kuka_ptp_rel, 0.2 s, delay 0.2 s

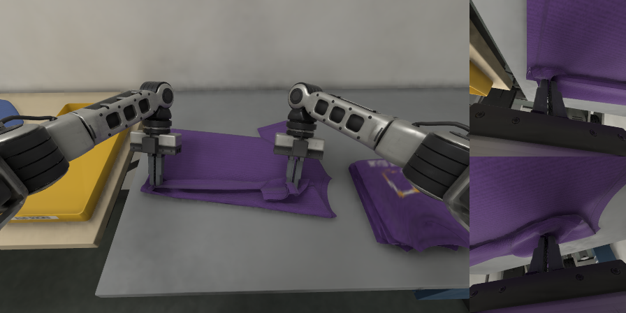R joints 63 18 -74 51 90 -108 44, 438 -142 836, -60 9 -80, -17 -98 1, 4. L joints 65 17 -76 43 81 -112 21, 452 199 833, -60 8 -80, -11 -99 -1, 4. Torso joints 433. Base. Head 0 49. Camera 119 0 1303, 66 0 -75, 0 -100 0

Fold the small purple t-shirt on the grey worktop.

R: PTP_REL {A1 0.05, A2 4.27, A3 0.08, A4 7.95, A5 1.34, A6 2.94, A7 9.25}
R: GRIP(0.0)
L: PTP_REL {A1 -0.46, A2 3.85, A3 1.42, A4 6.49, A5 1.08, A6 1.85, A7 7.84}
L: GRIP(1.3)
